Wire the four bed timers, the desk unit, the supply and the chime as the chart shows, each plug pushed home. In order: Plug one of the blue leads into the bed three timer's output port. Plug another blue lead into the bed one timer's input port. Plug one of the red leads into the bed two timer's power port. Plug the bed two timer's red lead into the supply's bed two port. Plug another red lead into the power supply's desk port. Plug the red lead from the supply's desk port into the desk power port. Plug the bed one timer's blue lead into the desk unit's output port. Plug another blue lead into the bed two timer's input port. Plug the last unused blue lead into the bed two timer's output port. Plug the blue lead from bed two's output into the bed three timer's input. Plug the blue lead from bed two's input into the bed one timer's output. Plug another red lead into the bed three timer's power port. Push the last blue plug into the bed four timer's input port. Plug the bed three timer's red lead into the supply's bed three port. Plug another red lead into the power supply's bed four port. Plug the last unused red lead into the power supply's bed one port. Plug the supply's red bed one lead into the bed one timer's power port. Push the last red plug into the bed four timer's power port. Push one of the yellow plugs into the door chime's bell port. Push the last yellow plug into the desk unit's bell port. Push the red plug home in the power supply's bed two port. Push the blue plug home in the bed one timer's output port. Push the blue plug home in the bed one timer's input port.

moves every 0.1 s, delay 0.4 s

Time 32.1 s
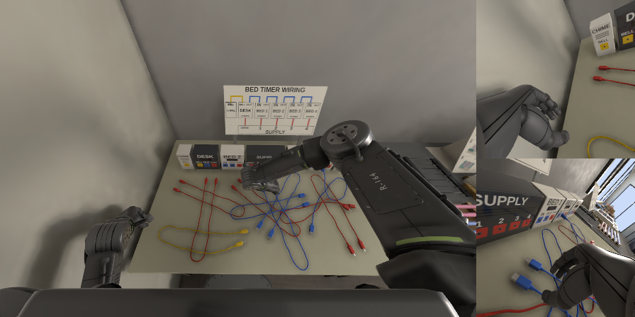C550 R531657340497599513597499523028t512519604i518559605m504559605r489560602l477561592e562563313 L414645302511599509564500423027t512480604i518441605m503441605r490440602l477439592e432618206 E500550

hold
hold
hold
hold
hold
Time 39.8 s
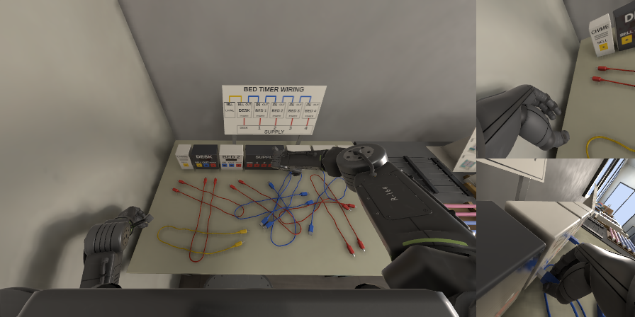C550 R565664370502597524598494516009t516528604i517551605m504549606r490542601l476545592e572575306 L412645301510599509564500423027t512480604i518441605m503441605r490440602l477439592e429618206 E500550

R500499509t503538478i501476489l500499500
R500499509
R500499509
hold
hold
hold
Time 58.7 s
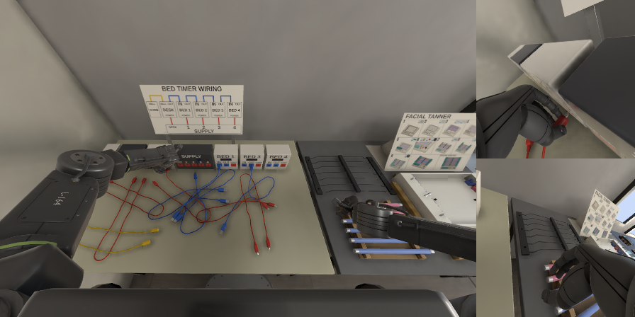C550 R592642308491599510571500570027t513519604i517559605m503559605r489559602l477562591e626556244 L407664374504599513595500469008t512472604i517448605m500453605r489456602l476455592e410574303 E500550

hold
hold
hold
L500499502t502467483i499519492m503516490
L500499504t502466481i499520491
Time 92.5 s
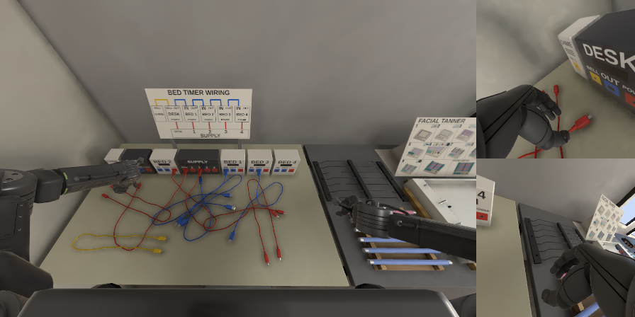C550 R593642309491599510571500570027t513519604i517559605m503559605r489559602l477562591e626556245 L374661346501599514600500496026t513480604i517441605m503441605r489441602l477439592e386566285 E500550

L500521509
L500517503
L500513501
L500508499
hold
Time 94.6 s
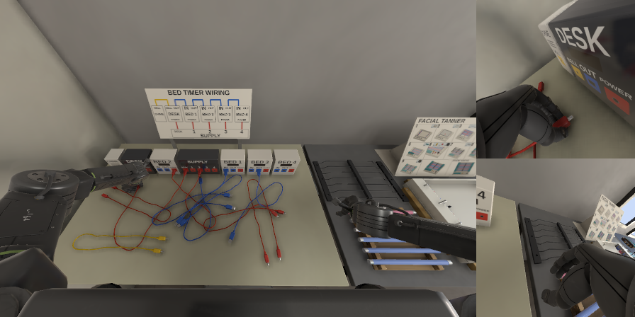C550 R593642309491599510571500570027t513519604i517559605m503559605r489559602l477562591e626556245 L374671353501599514600500496012t513475605i518450606m503451605r489455602l476455592e395576291 E500550

Li498519492m500507497
Lt503470486m500508497r501505498
Li499520492l500501500
hold
L500499499
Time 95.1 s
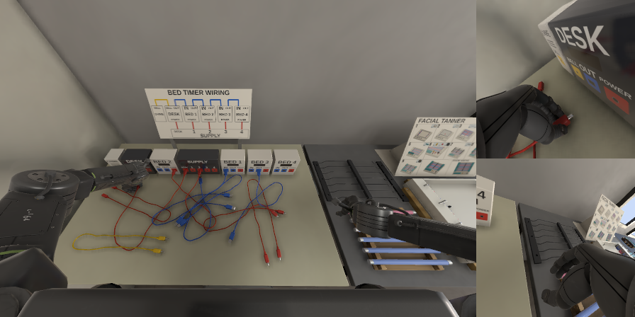C550 R592642309491599510571500570027t513519604i517559605m503559605r489559602l477562591e626556245 L374672353501599514600500496008t514471604i519450606m504450605r489455603l477454592e395576291 E500550

L500493500
L501486500t501469485m500508497l500501500
L504475500e490481499
L509469499
L517473499500502500500
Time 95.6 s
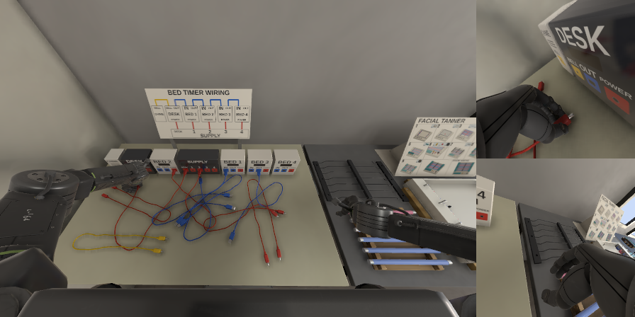C550 R593642309491599510571500570027t513519604i517559605m503559605r489559602l477562591e626556245 L374671353501599514600500496008t515472605i522451606m504451605r490456602l477456592e395576291 E500550

L523482500500504500500
L523493501499505500500
L519500501500504500500
L512502500500503500500
hold
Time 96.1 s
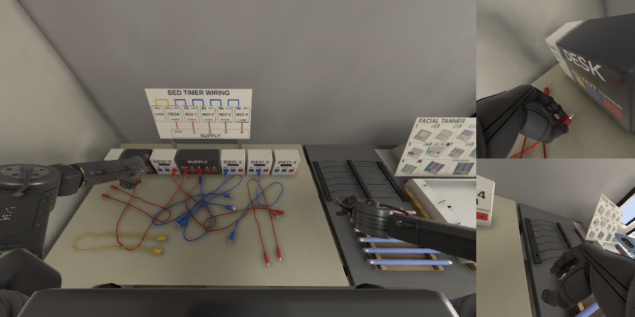C550 R593642309491599510571500570027t513519604i517559605m503559605r489559602l477562591e626556245 L377663353501599514600500495008t515472605i522451606m504451605r490455603l477456592e391570290 E500550

hold
hold
hold
L499501505499497500500
L499502512498494500500
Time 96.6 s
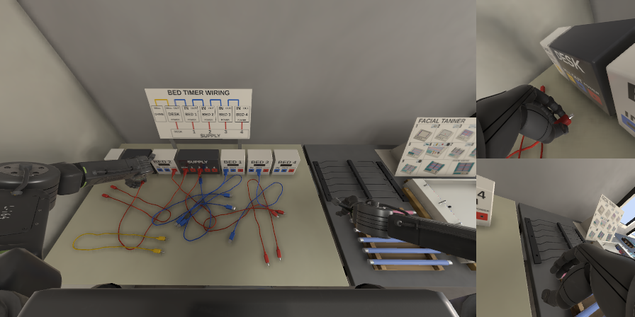C550 R592642308491599510571500570027t513519604i517559605m503559605r489559602l477562591e626556244 L383662354501599514600500490008t515472605i522451606m504451605r490455603l477456592e391569290 E500550

L499502519497493500500
L499502523497493500500
L500501523498495500500
L500500519499496500500
L501499514
L500499510
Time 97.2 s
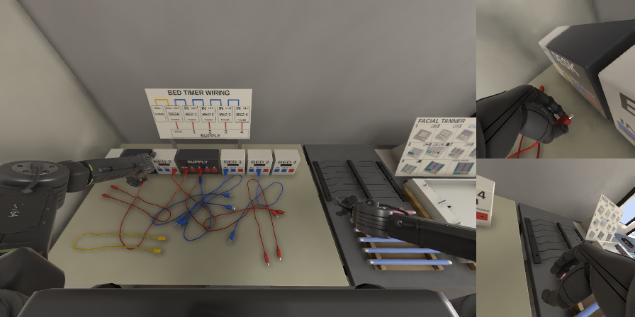C550 R593642309491599510571500570027t513519604i517559605m503559605r489559602l477562591e626556245 L383663357501599512600500494008t515472605i522451606m504451605r490455603l477456592e395571293 E500550

L500500507
L500500506
hold
hold
hold
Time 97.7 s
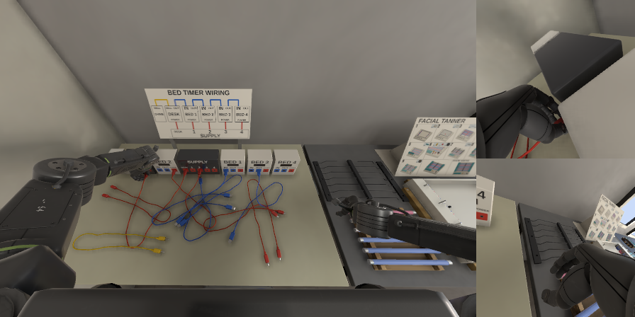C550 R592642308491599510571500570027t513519604i517559605m503559605r489559602l477562591e626556244 L383663364500599510600500500008t515472605i522451606m504451605r490455603l477456592e403575298 E500550

hold
L500499503t503464481i494522490m500510495r501505498l500501500
L500499505t504460476i494524488m500511494r501506497
L501499507i494525488m501512494
L500499507t505460476i497526487
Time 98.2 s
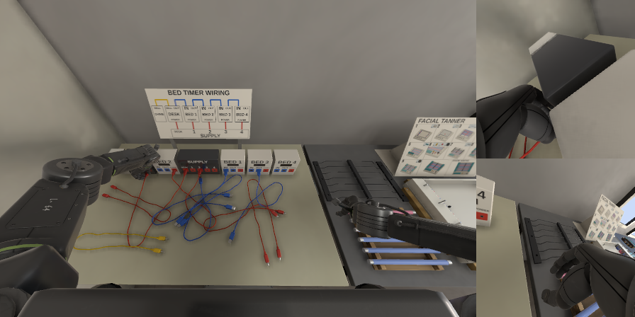C550 R592642309491599510571500570027t513519604i517559605m503559605r489559602l477562591e626556245 L383664366500599510600500500008t515472605i522451606m504451606r490455603l477456592e405576299 E500550

L500500507
L500500507
hold
hold
hold
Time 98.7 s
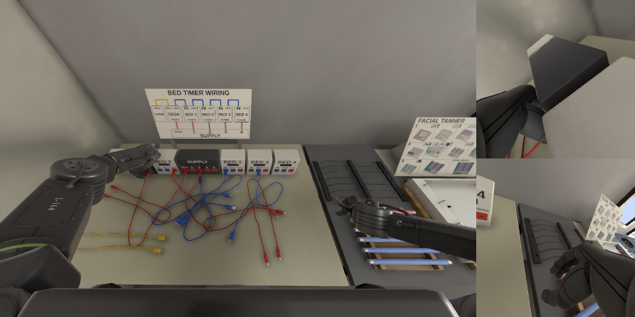C550 R592642309490599510571500570027t513519604i517559605m503559605r489559602l477562591e626556245 L383663368500599510600500500008t513471605i518451607m504451605r490456602l477457592e407577300 E500550

hold
L501500500t506460477i498524488r500505498
L501500498t505469485i499518492m499507496r500500499l499496500
L501500497t502490496i500501498m499498499r500494500l499489500
Lt501507500i501489500m499492500r500490500l499484500
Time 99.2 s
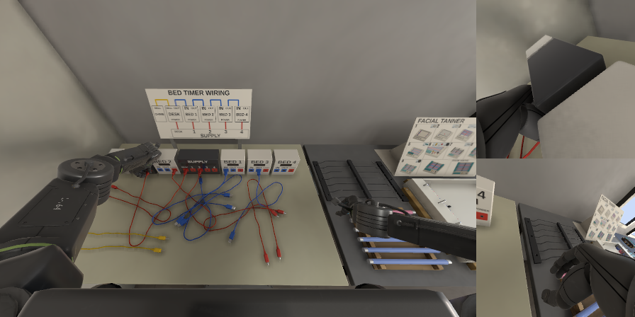C550 R592642309490599510571500570027t513519604i517559605m503559605r489559602l477562591e626556246 L383663369500600510600500500008t512471605i518451606m505451605r490455602l477457592e409578301 E500550

Lt501510500i503490499m500491500r499487501l501486500
L499497498t501512500i502492499m500492500r500490500
L500494498501500500500t500507500i501497499m500497500r500495500
L500490497t500502500i501500500e493489501
L501486497501501500500t500499500i500501500l500499500
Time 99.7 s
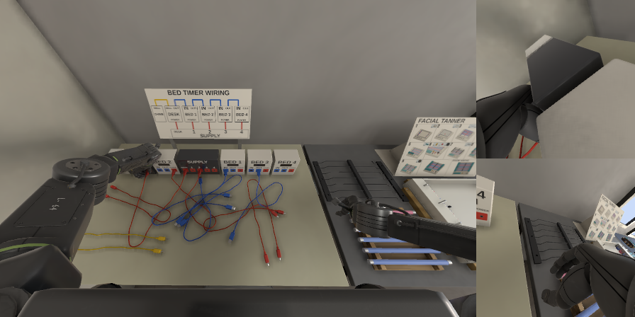C550 R592642309491599510571500570027t513519604i517559605m503559605r489559602l477562591e626556245 L384664368500599510600500499014t512472604i517445606m503446605r489448602l476445592e408578300 E500550

L501482497500504499500
L504478493500511496500
L509476489499520492500
L515480484498532488500
L520487480496541485500
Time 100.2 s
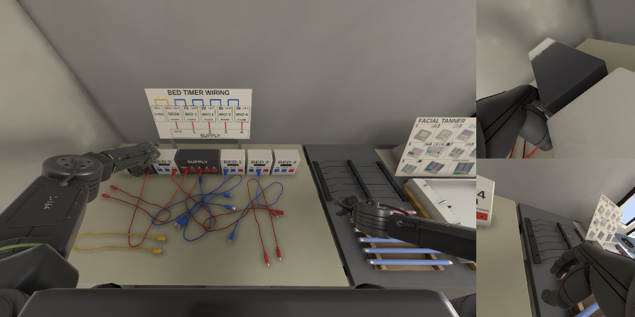C550 R592642308491599510571500570027t513519604i517559605m503559605r489559602l477562591e626556244 L384661367500599511600500499027t513481604i518441605m503441605r489441602l477440592e405574300 E500550

L524493477494548484500e465481469
L526497477493551485500e473485473
L528499477491552486500
L528499477490552488500
L528499477490552490500
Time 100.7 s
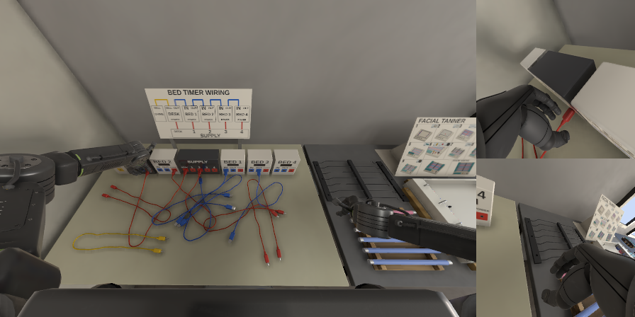C550 R593642308491599510571500570027t513519604i517559605m503559605r489559602l477562591e626556244 L389654363515599505593487465027t513480604i518441605m503441605r489441602l477439592e392565292 E500550

L529499478490552493500
L530499477491553495500
L531500477492553497500e502502502
L531500476493553498500e503503503
L532500476495553499500e504502505
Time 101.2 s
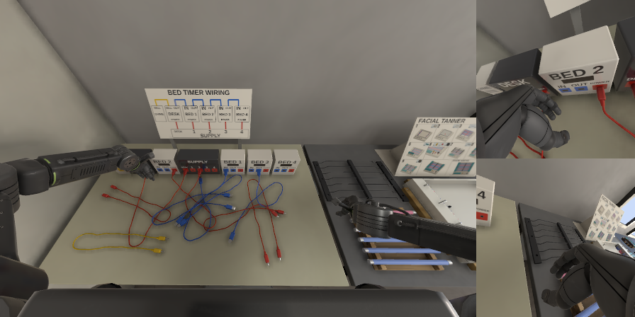C550 R593642309491599510571500570027t513519604i517559605m503559605r489559602l477562591e626556245 L400653353526594477547467418027t513480604i518441605m503441605r489441602l477439592e384561284 E500550

L532499475497552499500e503502504
L532499474499552499500e502502502
L531499473501552498500e501502501
L530499473502552497500e501501501
L530499472503552495500
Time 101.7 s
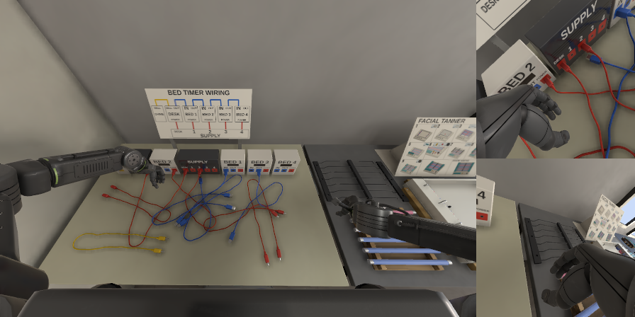C550 R593642309491599510571500570027t513519604i517559605m503559605r489559602l477562591e626556245 L411653343503590456482457411027t513480604i518441605m503441605r489441602l477439592e384561284 E500550

L529499472504552494500
L529499472504552491500
L528499472504552489500
L528499472502552487500
L527500472501552485500
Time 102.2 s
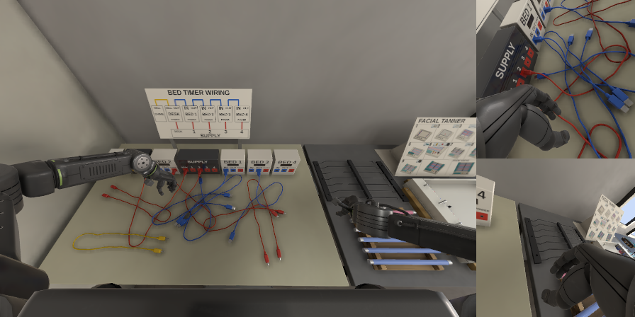C550 R593642309491599510571500570027t513519604i517559605m503559605r489559602l477562591e626556245 L422653333477591466427460444027t513480604i518441605m503441605r489441602l477439592e384561284 E500550

L527500473499552484500e509512508
L526502474497551483500e514512514
L525510475494549483500
L524518478493546485500
L519522482493537488500
